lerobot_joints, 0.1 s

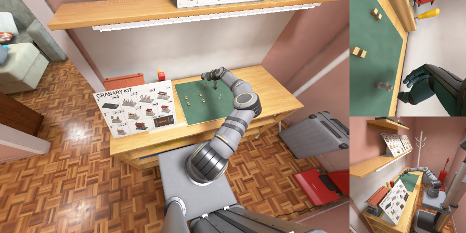R joints 62 71 56 64 -27 25 -87, 642 -283 104, 41 -42 -81, 72 70 0, 22, tips 13 22 105, 18 57 106, 3 56 105. Torso joints 579. Base. Head -15 58. Camera 7 140 717, 51 -14 -85, -26 -97 0
{"j1.pos": 61.6, "j2.pos": 71.0, "j3.pos": 56.4, "j4.pos": 63.9, "j5.pos": -27.2, "j6.pos": 25.1, "j7.pos": -87.3, "grip.pos": 27, "thumb_x.pos": 13.0, "thumb_y.pos": 22.1, "thumb_z.pos": 104.5, "index_x.pos": 17.6, "index_y.pos": 56.6, "index_z.pos": 105.6, "middle_x.pos": 3.3, "middle_y.pos": 56.4, "middle_z.pos": 105.3, "t1.pos": 578.6, "forward.pos": 0.0, "left.pos": 0.0, "turn_left.pos": 0.0, "pan.pos": -15.0, "tilt.pos": 57.9}

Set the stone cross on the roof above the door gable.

{"j1.pos": 61.6, "j2.pos": 72.3, "j3.pos": 56.2, "j4.pos": 63.8, "j5.pos": -27.4, "j6.pos": 24.1, "j7.pos": -88.0, "grip.pos": 27, "thumb_x.pos": 13.1, "thumb_y.pos": 22.1, "thumb_z.pos": 105.0, "index_x.pos": 17.6, "index_y.pos": 56.7, "index_z.pos": 106.0, "middle_x.pos": 3.1, "middle_y.pos": 56.0, "middle_z.pos": 104.7, "t1.pos": 578.6, "forward.pos": 0.0, "left.pos": -0.1, "turn_left.pos": 0.0, "pan.pos": -15.0, "tilt.pos": 57.9}
